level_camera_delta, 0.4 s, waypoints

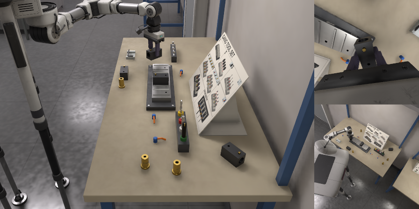R -19 643 1395, 0 100 1, -65 0 76, 40. Base. Camera 1610, 0 57 82, 100 0 0

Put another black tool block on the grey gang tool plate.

R526500455500557500490 B500500500
